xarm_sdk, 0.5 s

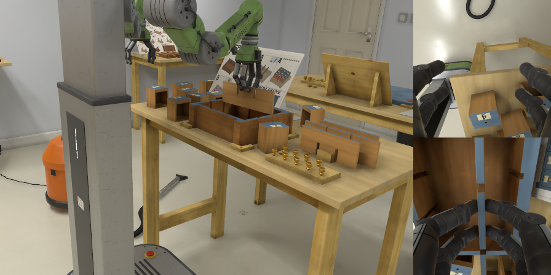R 412 -101 156, -1 -3 -100, 100 0 -1, 1, tips 18 -9 146, 18 9 146, -18 9 146, -18 -9 146. L 325 513 175, 0 0 -100, 99 -14 0, 87, tips 18 52 146, 18 -52 147, -18 -52 147, -18 52 147. Base. Camera -562 -1093 435, 59 74 -32, 79 -62 4
right.set_servo_cartesian([411.7, -101.1, 156.0, -179.5, 1.6, 90.0])
right.set_gripper_position(9)
right.move_thumb(18.4, -8.7, 145.8)
right.move_index(18.4, 8.6, 146.2)
right.move_middle(-18.4, 8.6, 146.1)
right.move_ring(-18.4, -8.6, 146.2)
left.set_servo_cartesian([324.5, 513.5, 175.0, 180.0, 0.2, 82.0])
left.set_gripper_position(589)
left.move_thumb(18.4, 51.6, 146.5)
left.move_index(18.4, -51.8, 146.8)
left.move_middle(-18.4, -51.8, 146.8)
left.move_ring(-18.4, 51.8, 146.8)
base.move(0.0, 0.0, 0.0)

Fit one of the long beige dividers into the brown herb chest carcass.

right.set_servo_cartesian([411.5, -102.6, 150.5, -179.5, -0.1, 89.9])
right.set_gripper_position(0)
right.move_thumb(18.4, 16.1, 131.4)
right.move_index(18.4, -25.9, 122.8)
right.move_middle(-18.4, -26.3, 122.2)
right.move_ring(-18.4, 26.6, 122.0)
left.set_servo_cartesian([324.5, 513.5, 175.0, 180.0, 0.1, 82.0])
left.set_gripper_position(586)
left.move_thumb(18.4, 51.8, 146.5)
left.move_index(18.4, -51.1, 146.0)
left.move_middle(-18.4, -51.1, 146.0)
left.move_ring(-18.4, 51.1, 146.0)
base.move(0.1, 0.1, 0.0)
